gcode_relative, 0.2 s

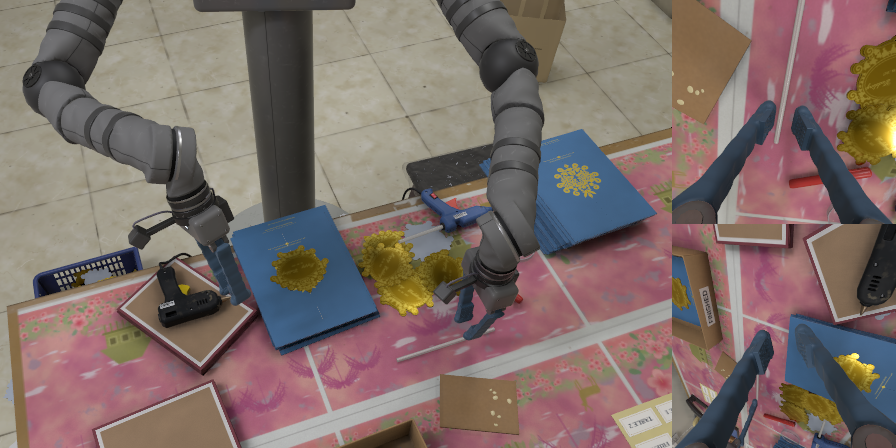R 660 -70 166, 33 28 -90, -75 -51 -43, 26. L 673 326 54, 2 -7 -100, -95 -30 0, 19. Camera 1278 51 1109, -62 4 -78, 5 100 1

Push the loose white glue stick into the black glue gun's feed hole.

T2 G91 G1 X0.1 Y-1.5 Z-13.0
